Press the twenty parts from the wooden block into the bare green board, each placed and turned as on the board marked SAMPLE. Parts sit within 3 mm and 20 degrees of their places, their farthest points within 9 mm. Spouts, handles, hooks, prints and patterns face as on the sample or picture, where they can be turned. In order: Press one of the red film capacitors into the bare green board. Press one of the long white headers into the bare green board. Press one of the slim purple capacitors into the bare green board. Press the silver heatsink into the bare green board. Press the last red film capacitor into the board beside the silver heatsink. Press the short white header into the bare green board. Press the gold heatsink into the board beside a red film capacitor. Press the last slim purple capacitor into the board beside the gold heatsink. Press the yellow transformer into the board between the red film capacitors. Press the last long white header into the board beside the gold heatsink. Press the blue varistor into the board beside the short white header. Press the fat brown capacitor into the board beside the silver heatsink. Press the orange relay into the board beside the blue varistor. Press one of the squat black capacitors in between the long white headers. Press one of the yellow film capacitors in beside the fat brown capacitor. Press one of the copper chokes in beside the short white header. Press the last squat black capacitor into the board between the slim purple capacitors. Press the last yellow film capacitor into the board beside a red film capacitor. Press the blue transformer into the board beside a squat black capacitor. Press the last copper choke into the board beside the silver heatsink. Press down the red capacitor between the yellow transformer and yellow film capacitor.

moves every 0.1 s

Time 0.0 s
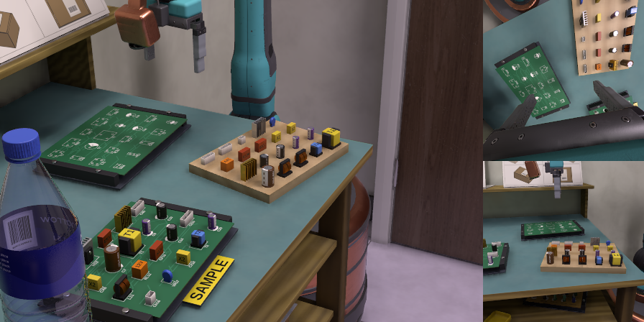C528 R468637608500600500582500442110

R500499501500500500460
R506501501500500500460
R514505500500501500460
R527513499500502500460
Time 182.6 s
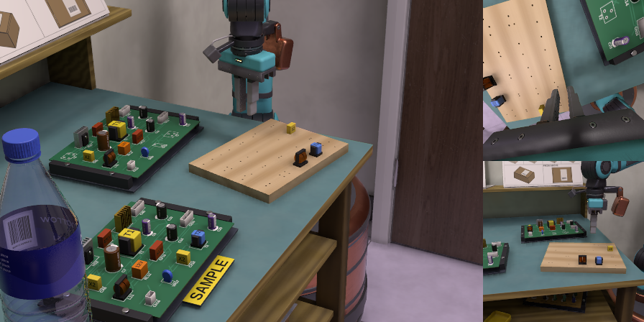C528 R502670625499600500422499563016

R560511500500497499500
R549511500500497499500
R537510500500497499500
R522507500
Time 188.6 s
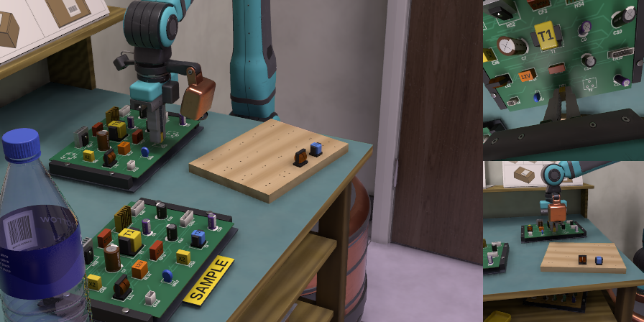C528 R458677608499600500540501592009

R500509501
R500509501
hold
hold
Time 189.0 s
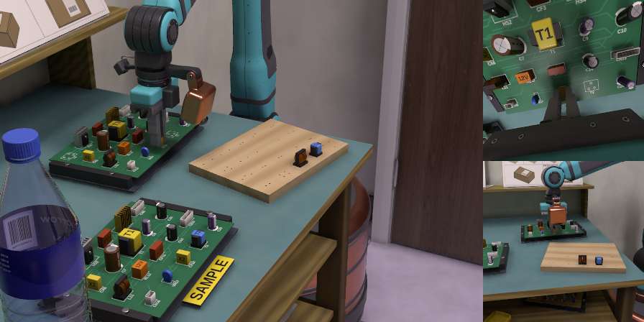C528 R458678608499600499539501592009

hold
R500502501
R500500501500500500510
R500500501500500500507
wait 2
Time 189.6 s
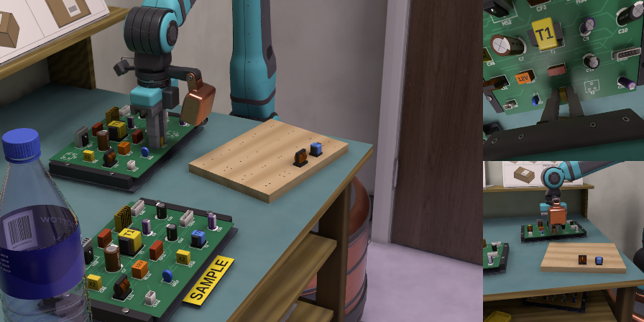C528 R458679608499600500539501592016

R501497501
R501493501
R501488501
R500482501
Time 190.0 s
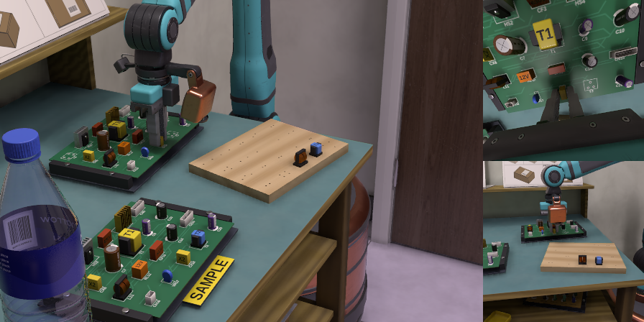C528 R458677608499600500539501592016

R501479501500499500500
R507481500500495500500
R515486500500489500500
R527489498500484500500
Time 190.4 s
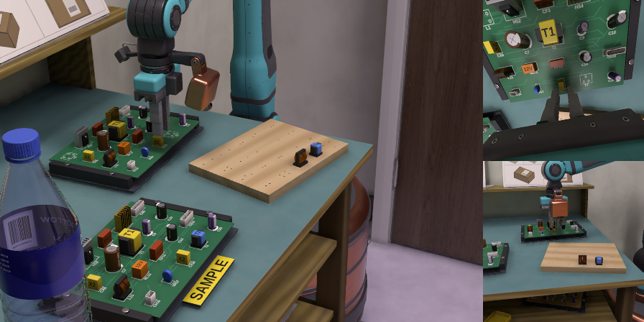C528 R461671608499600500533501594016

R538491496500480500508
R547492495500478500500
R553494494500477500500
R556495495500476500500
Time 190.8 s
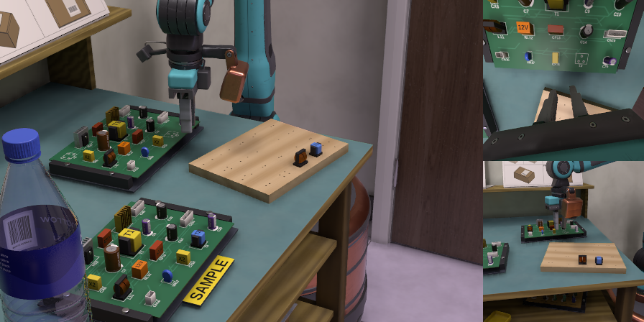C528 R476669606499600500509501600024

R557495494500476500500
R557496495500476499500
R556497494500477499500
R556499494500477499500
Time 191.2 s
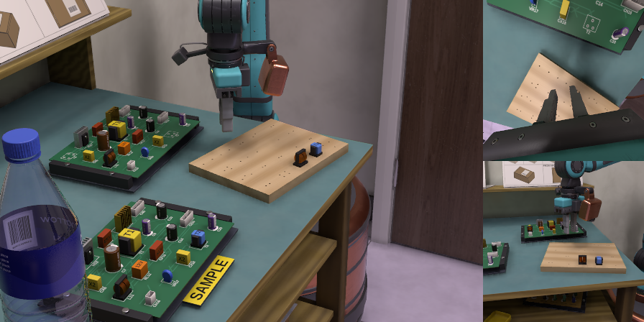C528 R494668604499600500482500598024

R556500494500477500500
R557501494500477500500
R557502494500477500500
R556503494500477499500
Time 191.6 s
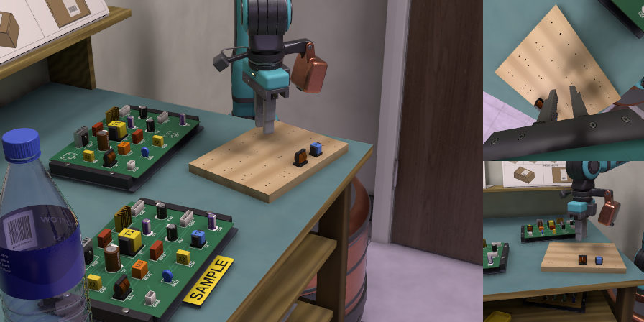C528 R513669602498600500457500590024

R555504494500477499500
R553505495500477499500
R549507496500477499500
R539510497500477499500
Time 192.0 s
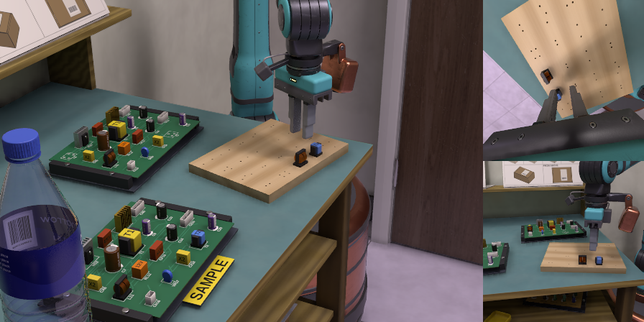C528 R528671601499600499438500578024

R528510498500478500500
R515508499500484500500
hold
hold
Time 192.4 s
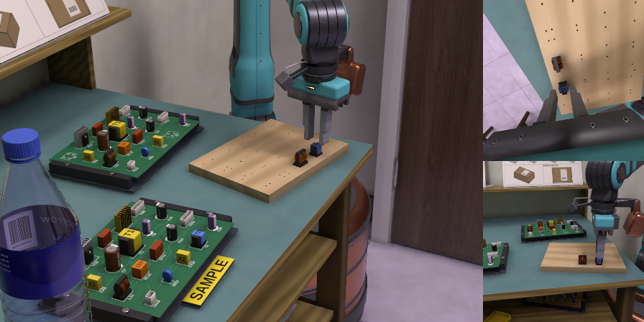C528 R536674600499600499423500564024

hold
hold
R500506501
R500513501
R499517501
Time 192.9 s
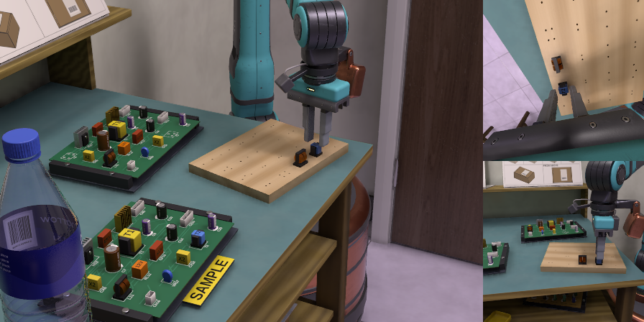C528 R536676600499600500423500564024

R499515501
R499510501
hold
R500501501
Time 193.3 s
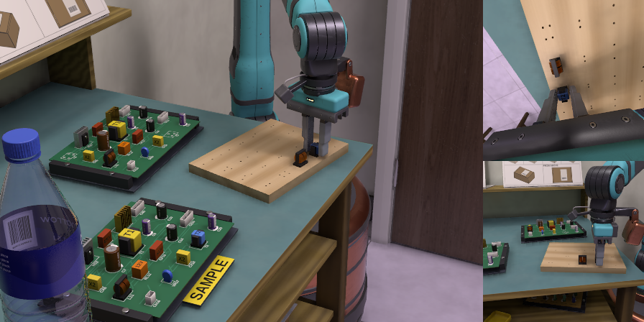C528 R535680600499600500423500564024

hold
R500499501500500500475
hold
hold
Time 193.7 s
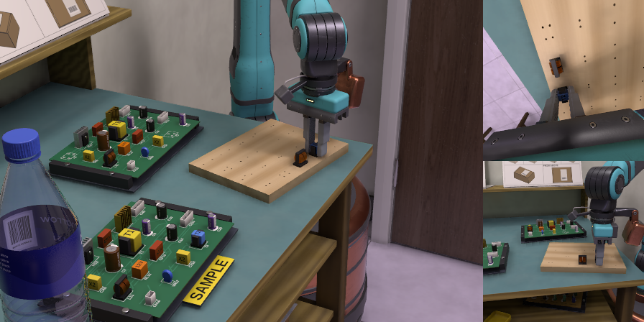C528 R535681600499600500423500564018

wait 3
R500495502
R500490502
R500485502
R499481502500501500500
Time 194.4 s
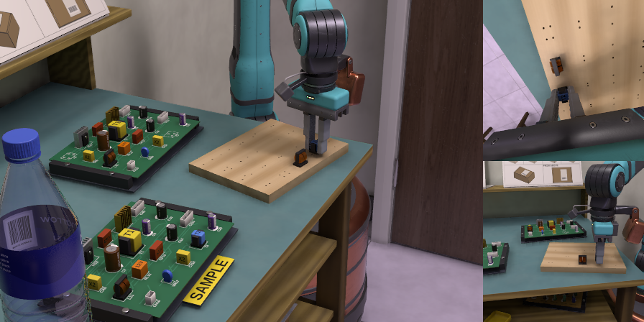C528 R535678600499600500423500564018

R494477503500506500500
R485474505500512500500
R471475510499519500500
R457480514499522500500
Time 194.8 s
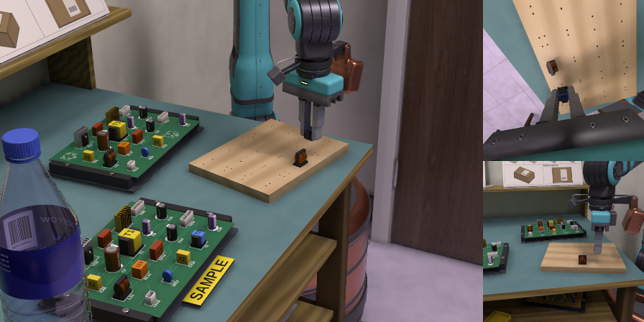C528 R532671601499600500430500572018

R444486519499525500500
R436492521500525500500
R432496522500526500500
R431498522500526500500
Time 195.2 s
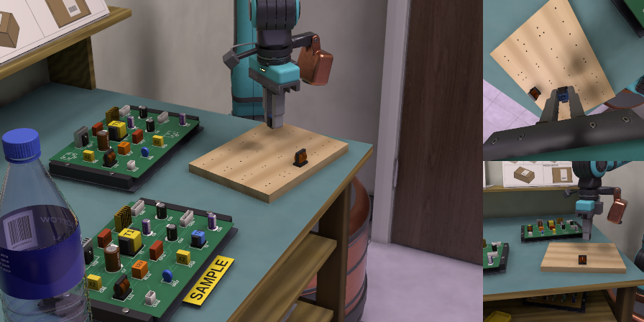C528 R512668606500600499453501588018

R430501522500526500500
R430502522500526501500
R430504522500526501500
R431506522500526501500
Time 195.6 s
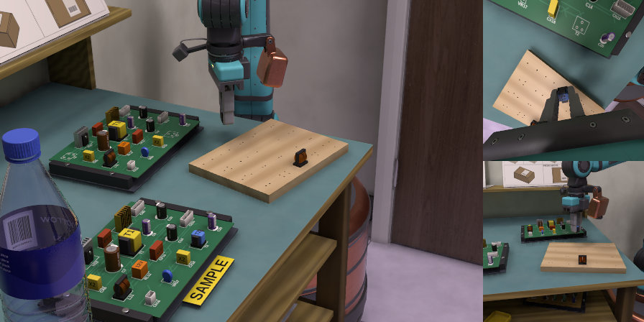C528 R489669613500600500481501598018

R434508521500526501500
R439509519500526501500
R450510516500526501500
R463509512500527501500
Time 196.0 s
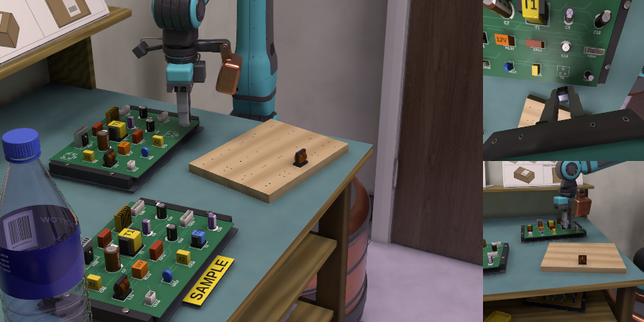C528 R469672618500600499510501599018

R478506507500536501500
R490503504500547500500
R497500501500556500500
R500499501499560500500
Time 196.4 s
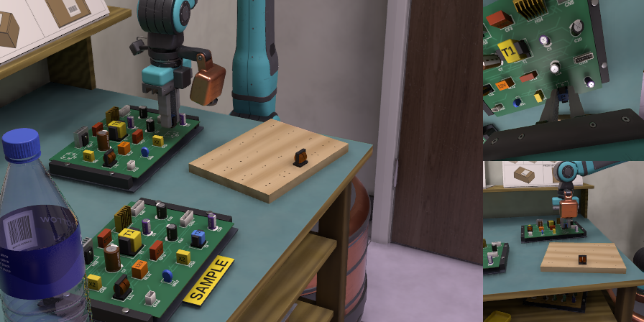C528 R463673620500600500555500584018

R500499501499560500500
R501499501499560500500
R501499501499560500500
R501499501499560500500
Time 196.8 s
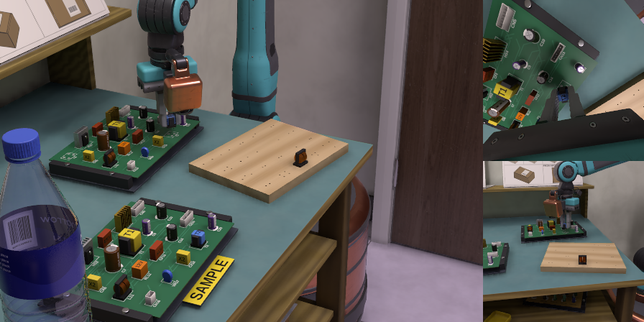C528 R463673620500600499595501531018

R500499501499561500500
R500498501500557500500
R500498501500542500500
hold
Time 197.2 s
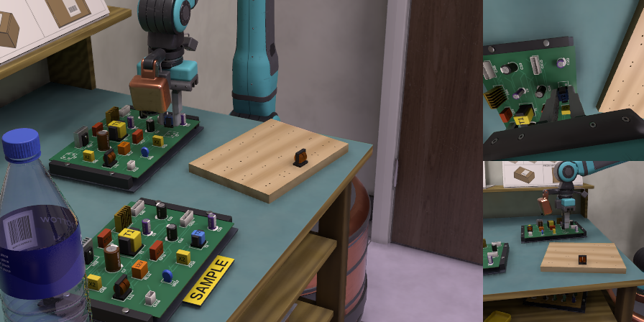C528 R463673620499600500595501467018

hold
hold
hold
R501502500
R501505500500501500500
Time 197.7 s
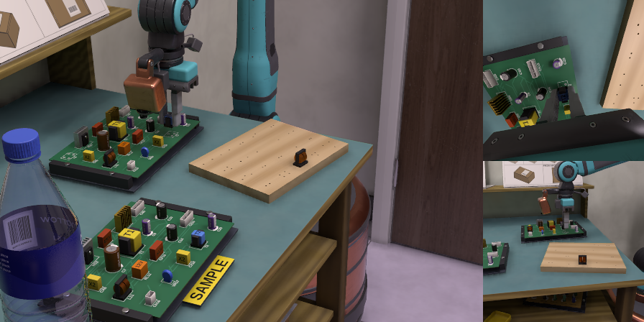C528 R463673620499600500592501461018

R501508500
R500509501
R500509501
R500510501
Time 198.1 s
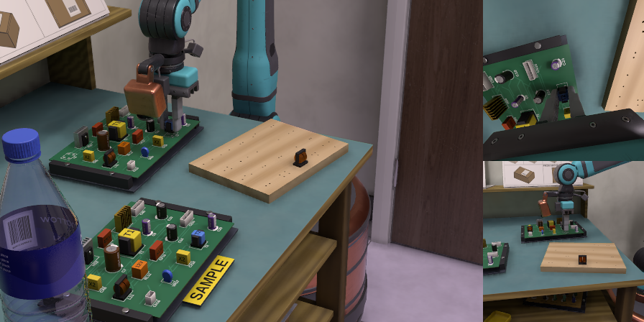C528 R463676620499600500592501460018

R500509501
R500508501
R500506501
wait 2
R501503501
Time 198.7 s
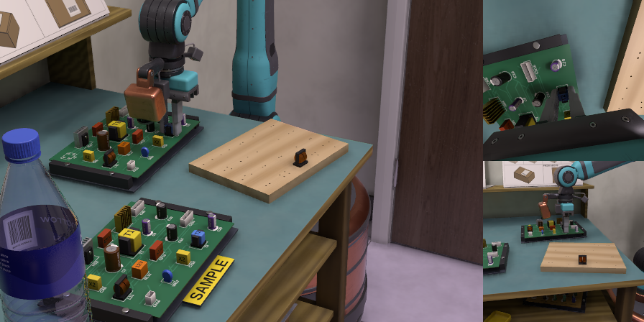C528 R463678620499600500592501460018

R501501501500500500510
R501500501500500500507
hold
R500497501
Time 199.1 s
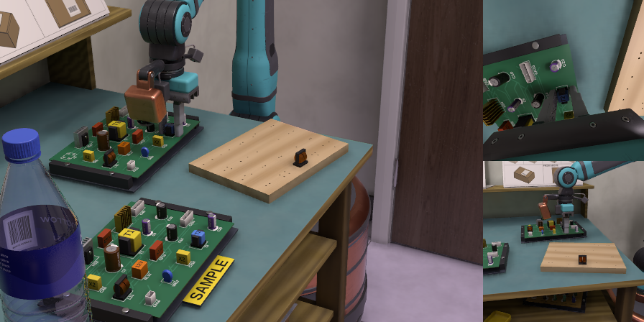C528 R464679620499600500592501460025

R500497501
R500494501
R500488501
R500481501
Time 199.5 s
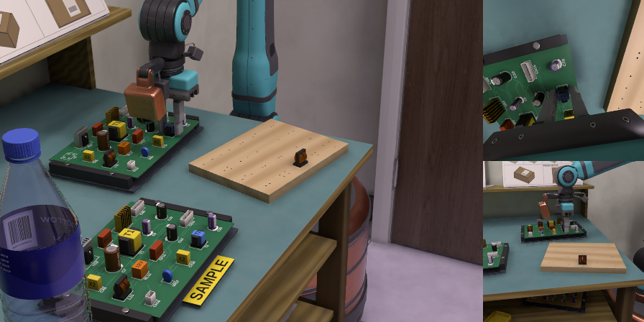C528 R463677620499600500592501460025

R502477500
R508479497500501500500
R516483493500503500500
R529488487500504500500
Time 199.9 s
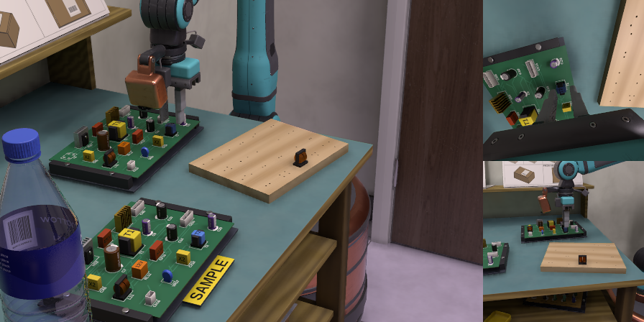C528 R465671619499600500591501459025

R540491481500505499500
R551492476500506499500
R556493473499506499500
R560496472499506500500
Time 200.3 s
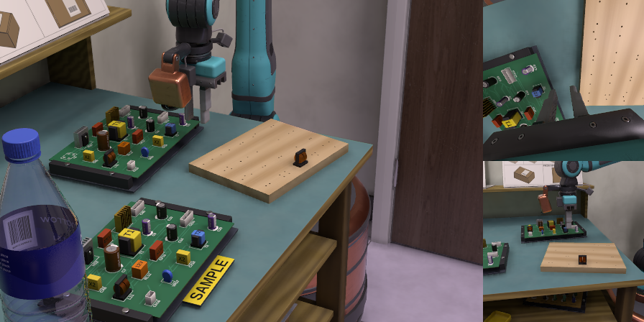C528 R480668612499600500589501454025

R561498472499506500500
R561500472500506500500
R560501471500507499500
R560503471500506499500
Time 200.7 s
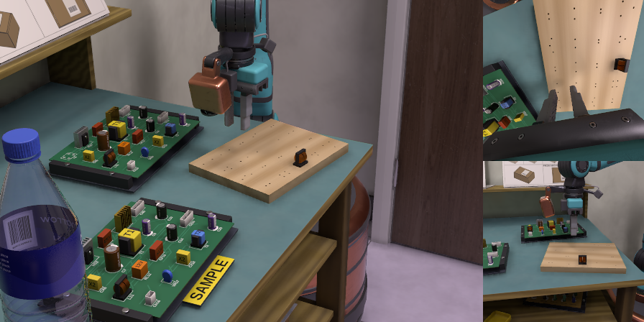C528 R500668603499600500585501448025

R560504471499506499500
R558506473499506499500
R553508476500507499500
R543508480500507499500
